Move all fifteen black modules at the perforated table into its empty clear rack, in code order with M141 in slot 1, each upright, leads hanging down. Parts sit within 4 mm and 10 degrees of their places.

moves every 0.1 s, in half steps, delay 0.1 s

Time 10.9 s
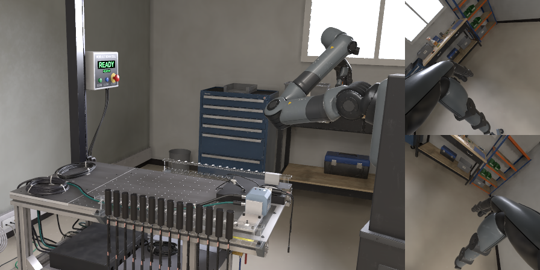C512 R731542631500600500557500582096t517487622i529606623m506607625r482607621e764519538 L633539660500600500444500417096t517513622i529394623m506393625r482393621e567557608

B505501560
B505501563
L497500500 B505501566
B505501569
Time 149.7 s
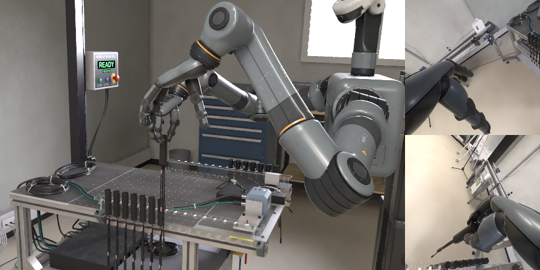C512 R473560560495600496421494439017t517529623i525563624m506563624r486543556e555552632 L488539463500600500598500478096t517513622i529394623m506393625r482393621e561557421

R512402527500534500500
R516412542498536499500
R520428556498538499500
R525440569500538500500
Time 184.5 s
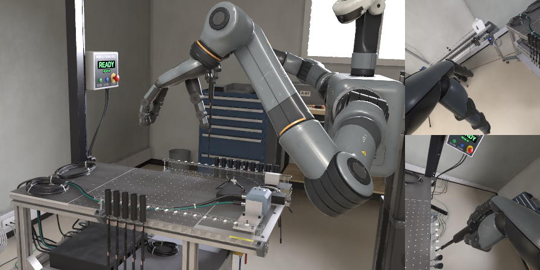C512 R513538715495600498453499588017t516529623i525564625m506562624r486543557e606524663 L488539463500600500598500478096t517513622i529394623m506393625r482393621e560557421

R519574557501538498500
R514590541501538498500e493520502
R507600520501534498500
R502604507503532500500
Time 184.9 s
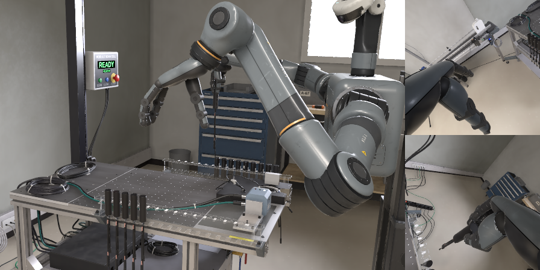C512 R517555727496600499479500598017t516529623i525564625m506562624r486543557e605529664 L488539463500600500598500478096t517513622i529394623m506393625r482393621e561557421

R498608499503532500500
R498608496500530500500
R498608496500530500500
R499610494501530498500
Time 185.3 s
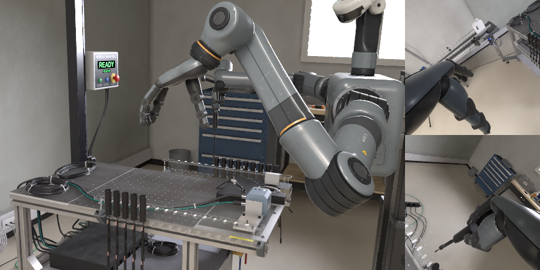C512 R516579727496600500503500600017t516529623i525564625m506562625r486543557e601538663 L488539463500600500598500478096t517513622i529394623m506393625r482393621e561557421

R498608493501528498500
R496606495500528500500e464546485
R496606495500528500500e460546480
R496604492500524500500e457548477
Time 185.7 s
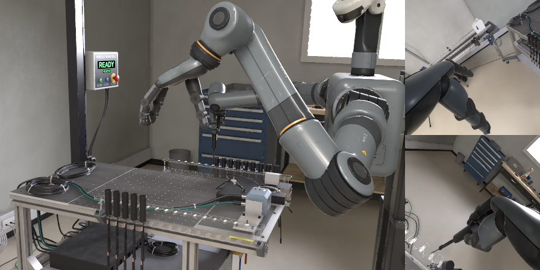C512 R516603726496600501525500597017t516529623i525564625m506562624r486543557e593549660 L488539463500600500598500478096t517513622i529394623m506393625r482393621e560557421

R496596489501514498500
R496584489503508500500
R497562490
R499540492
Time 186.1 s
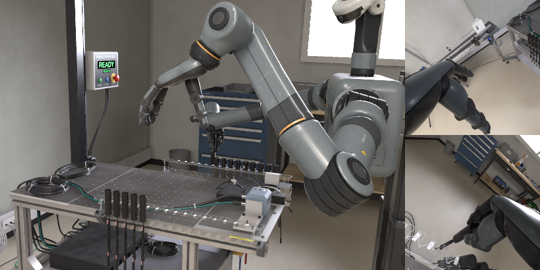C512 R515623724497600501535500594017t516529623i525564625m506562624r486543557e586558656 L488539463500600500598500478096t517513622i529394623m506393625r482393621e560557421

R501520496
hold
hold
hold
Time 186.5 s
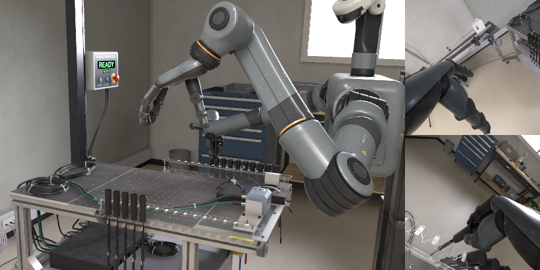C512 R515627723497600502534500594017t516529623i525564625m506562624r486543557e586559655 L488539463500600500598500478096t517513622i529394623m506393625r482393621e560557421

hold
hold
hold
hold
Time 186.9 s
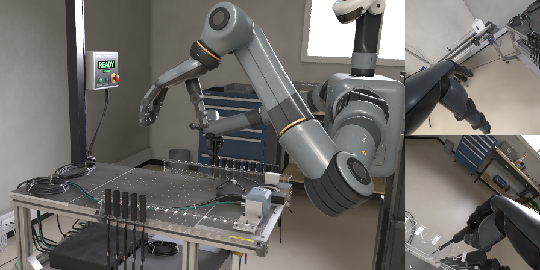C512 R515627724497600502534500594017t516529623i525564625m506562624r486543557e586559655 L488539463500600500598500478096t517513622i529394623m506393625r482393621e560557421

hold
hold
hold
R497498490
